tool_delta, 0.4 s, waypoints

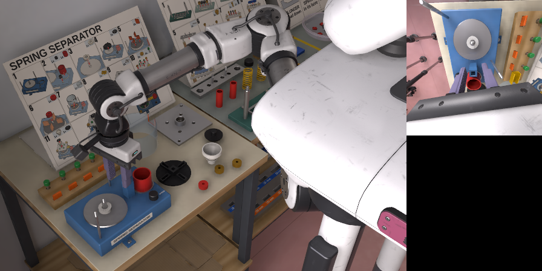R -188 872 831, -1 100 0, -83 -1 55, 35. Base. Camera 989, 0 67 75, 100 0 0

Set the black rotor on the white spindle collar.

R385483510500500509500 B500500500
